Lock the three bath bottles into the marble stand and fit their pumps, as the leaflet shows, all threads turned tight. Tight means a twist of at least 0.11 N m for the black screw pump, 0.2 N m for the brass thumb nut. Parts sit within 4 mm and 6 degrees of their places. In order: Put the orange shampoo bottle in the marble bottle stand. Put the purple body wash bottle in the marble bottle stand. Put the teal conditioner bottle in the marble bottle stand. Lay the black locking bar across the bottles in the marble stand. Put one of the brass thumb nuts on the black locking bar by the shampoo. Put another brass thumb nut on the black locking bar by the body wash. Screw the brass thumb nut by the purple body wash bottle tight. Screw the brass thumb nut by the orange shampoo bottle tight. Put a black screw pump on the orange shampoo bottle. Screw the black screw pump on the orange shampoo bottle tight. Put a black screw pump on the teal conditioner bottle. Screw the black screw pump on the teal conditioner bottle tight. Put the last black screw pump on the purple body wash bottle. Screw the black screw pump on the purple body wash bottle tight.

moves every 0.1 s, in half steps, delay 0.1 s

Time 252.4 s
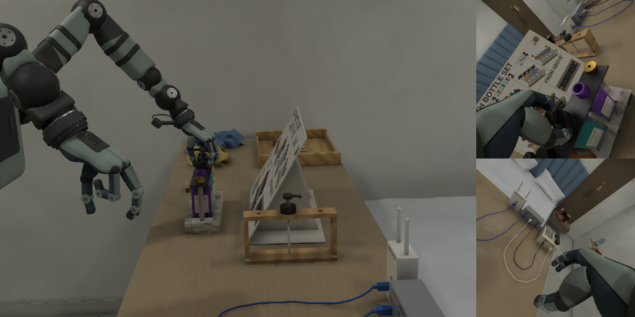C515 R450574466500600500596500471055t512506604i520573605m505573606r492534556e365521449 L472612663500600500413500549028t513482604i520441605m505441605r492466549e405515668

L497500500498600499500m499510497r500499499
L497500500500600500500
L497500500500598500500
L497500500500600500500
L497500500500600500500r500499499
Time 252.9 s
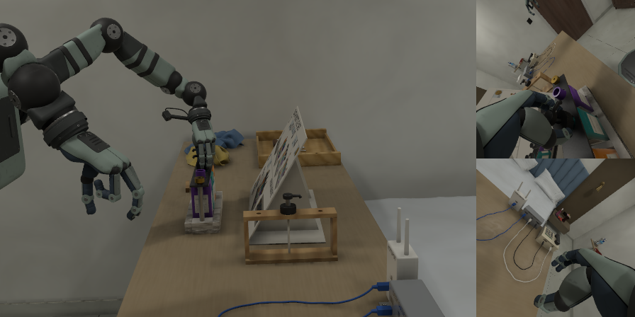C515 R450574466500600500596500471055t512506604i520573605m505573606r492534556e365521449 L472612662500600500486500599028t513481604i520441605m504441605r492465548e417530668

L497500500500590500500
L494498501500574500500t497480494m501509497
L494498501500550500500
L496498499502524501500t494480494r499499500
hold
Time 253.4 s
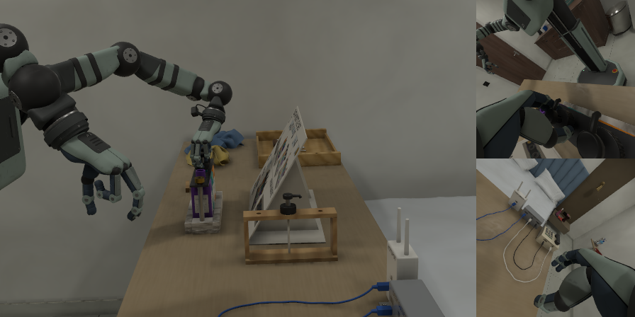C515 R451574466500600500596500471055t512506604i520573605m505573606r492534556e365521449 L472612662500600499549500587027t518481604i520440605m504442605r492464547e424541665

Lt491480494
L497498500
hold
Lt490480494
Lt494490498i500505499m501505499
Lt501500500i500500501m500501500
Li500499500m500499500
Lt500501500
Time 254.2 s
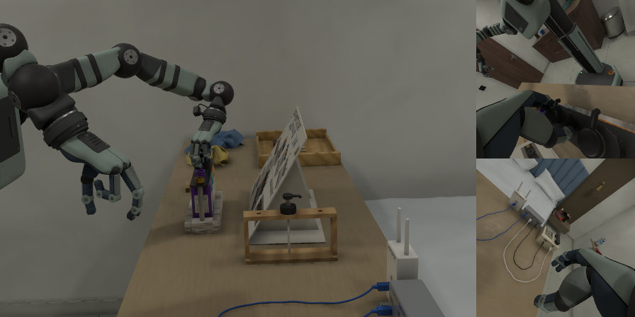C515 R450574466500600500596500471055t512506604i520573605m505573606r492534556e365521449 L472612662500600500549500587031t519483604i520439606m504440605r491464547e424541665

Li500499500m500499500
Lt499501500i500499500
Lt499505500i500495500m500495500
Lt497507500i500493500m500491500r500501504
Lt496506500m501491499
Lt496503500i500497500m501496500r500501504
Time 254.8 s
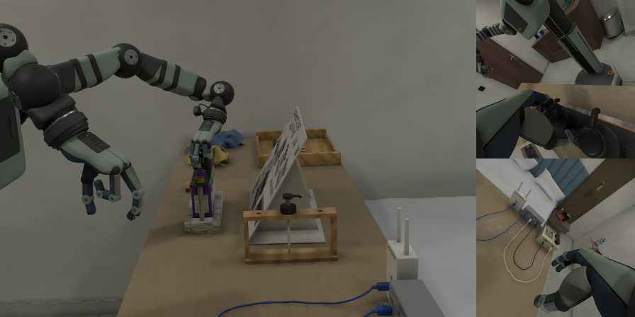C515 R450574466500600500596500471055t512506604i520573605m505573606r492534556e365521449 L472612662500600500550500587044t516489604i520432606m505431605r491465550e424541665

Lt497501500m501500500r501501504
Lr501501504
Lm500501500
Lr500501502
hold
hold
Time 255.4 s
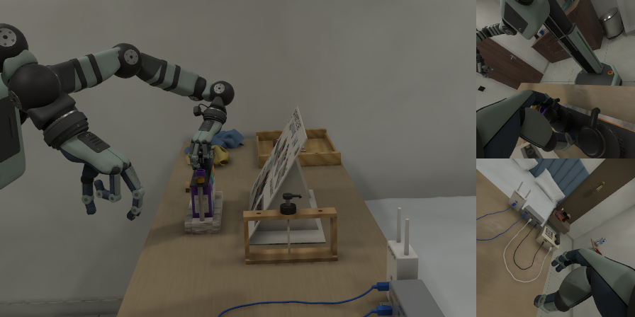C515 R450574466500600500596500471055t512506604i520573605m505573606r492534556e365521449 L472612662500600500550500587046t513490604i520431606m505431605r492466555e424541665

hold
hold
L496498499
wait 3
L497480497t499502500i500498500m500498500
L497458497
L498430496498496499500
L502416491500488500500t500501500
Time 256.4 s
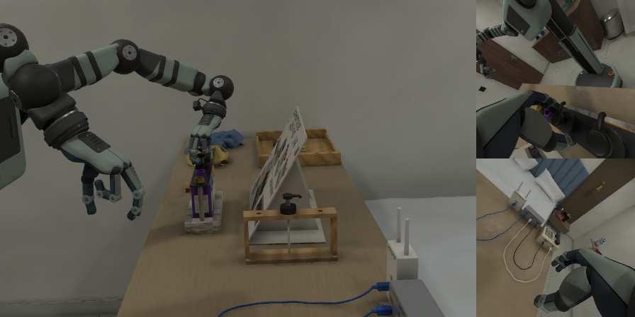C515 R451574466500600500596500471055t512506604i520573605m505573606r492534556e365521449 L472605662500600500549500587049t512491604i520429606m505429605r492466555e422537666

L513430475500466500500
L522458458500444500500
L525480451500434500500
L527490452500432500500
L527494452500430500500
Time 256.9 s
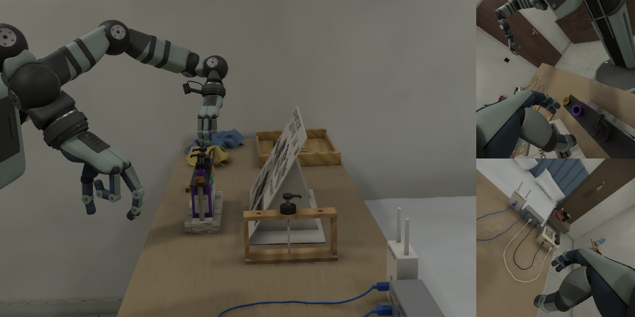C515 R450574466500600500596500471055t512506604i520573605m505573606r492534556e365521449 L478594652500600500504500600050t513492605i520429606m505429605r492466555e417524664

L527496452500430500500e480452483
L527496452498432499500
L527494452498430499500
L527494452501430498500
L528494450501430498500
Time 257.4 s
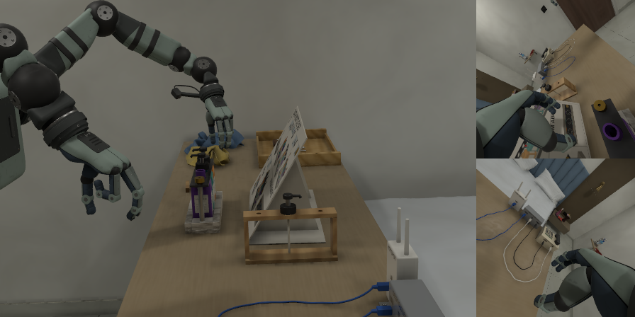C515 R450574466500600500596500471055t512506604i520573605m505573606r492534556e365521449 L486593640499600500443500582050t513492605i520429606m505429605r492466555e412511658

L528496450500432500500
L529496452500432500500
L528494453501430498500
L527494452501430498500
L527494452500430500500
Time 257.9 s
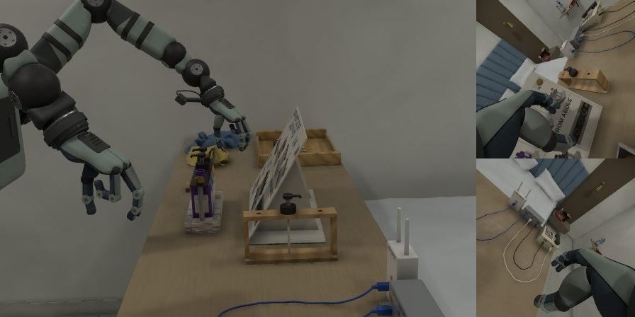C515 R450574466500600500596500471055t512506604i520573605m505573606r492534556e365521449 L494592627500600500405500532050t513492605i520429606m505429605r492466555e413503645

L527496452500432500500
L529496452500430500500
L528496453500430500500
L528496453500430500500
L528496453501430498500
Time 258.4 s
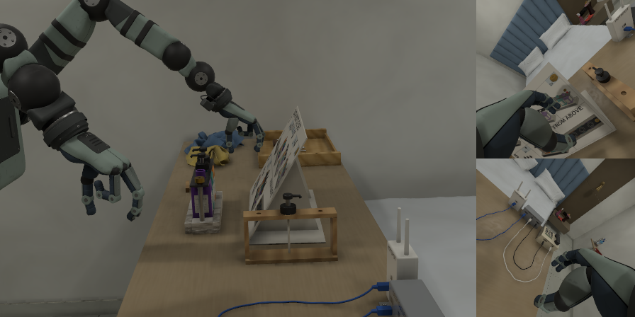C515 R450574466500600500596500471055t512506604i520573605m505573606r492534556e365521449 L502592615499600500405499470050t513492605i520429606m505429605r492466555e420504621

L527496455501430498500
L527496455500430500500
L527496458500430500500
L525496461500434500500
L520496467501448498500
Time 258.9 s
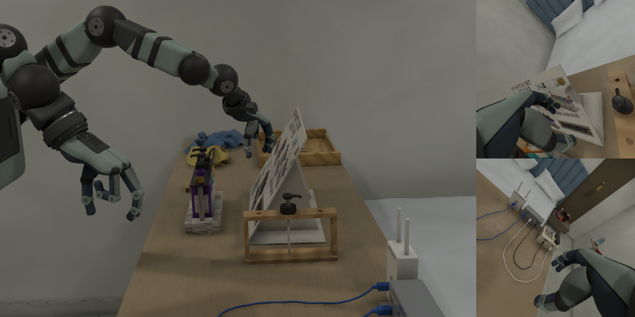C515 R450574466500600500596500471055t512506604i520573605m505573606r492534556e365521449 L510591603500600500440500420050t513492605i520429606m505429605r492466555e429522597

L513496475501464498500
L506496487500482500500
L498498496500494500500
hold
hold
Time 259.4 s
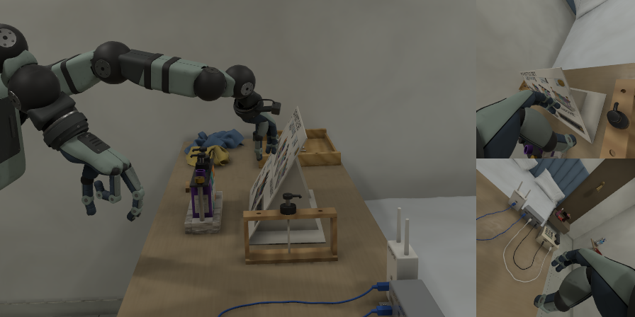C515 R450574466500600500596500471055t512506604i520573605m505573606r492534556e365521449 L512591598500600500455500411050t513492605i520429606m505429605r492466555e431535589

hold
hold
L498500506
L498500509
hold
hold
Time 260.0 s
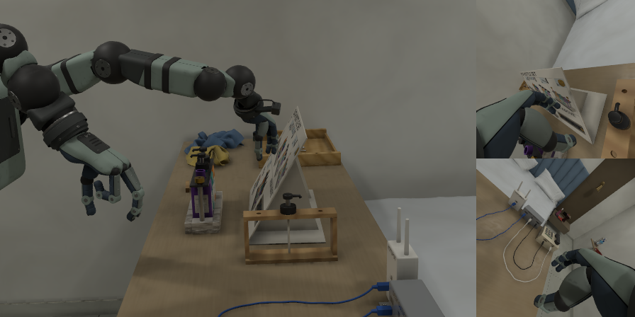C515 R450574466500600500596500471055t512506604i520573605m505573606r492534556e365521449 L512591599500600500455500411050t513492605i520429606m505429605r492466555e431535589

hold
hold
B506495500
B516486500
B527477500
B530474500
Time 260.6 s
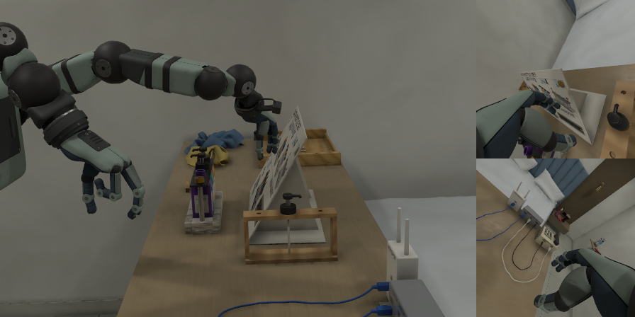C515 R453573463501600499596499471055t512506604i520573605m505573606r492534556e371521444 L515590596500600500455500411050t513492605i520429606m505429605r492466555e437535583

B525478500
B514488500
hold
hold
hold
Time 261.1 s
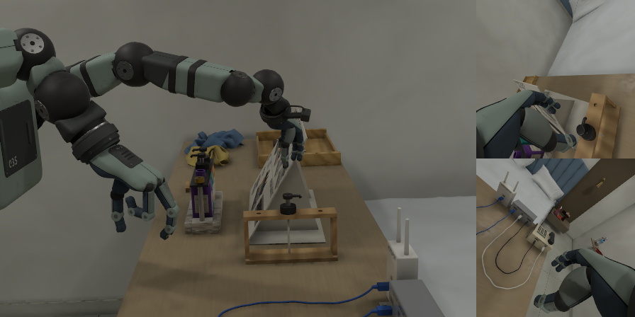C515 R462574453500600500596500471055t512506604i520573605m505573606r492534556e376521437 L524591586500600501455500411050t513492605i520429606m505429605r492466555e443533577

hold
hold
L502504494
hold
hold
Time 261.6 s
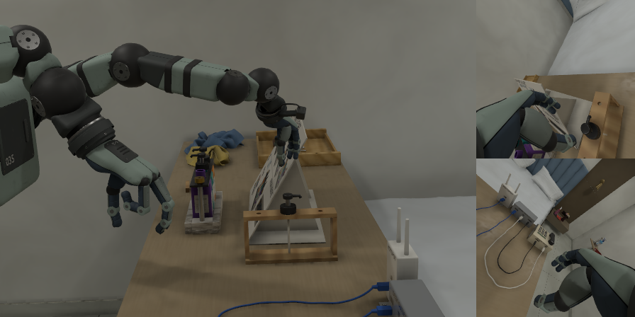C515 R462574453500600500596500471055t512506604i520573605m505573606r492534556e376521437 L524591586500600501455500411050t513492605i520429606m505429605r492466555e443534577

hold
hold
L497516500
L497532500500498500500
L496552502
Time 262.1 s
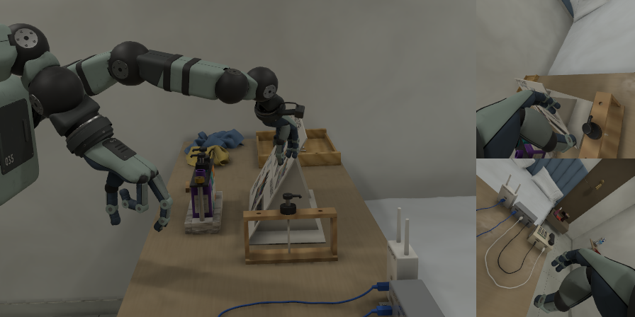C515 R462574454500600500596500471055t512506604i520573605m505573606r492534556e376521437 L523593587500600500455500411050t513492605i520429606m505429605r492466555e443536577

L496558505
L495554506
L496538505
L496520502
hold
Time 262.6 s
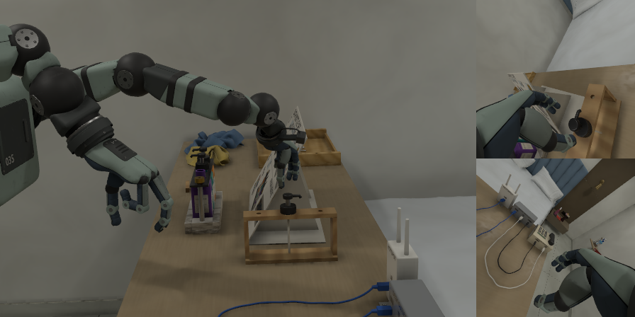C515 R462574454500600500596500471055t512506604i520573605m505573606r492534556e376521437 L523605587500600500456500410050t513492605i520429606m505429605r492466555e445541577

hold
hold
hold
hold
L499514502
L500530500
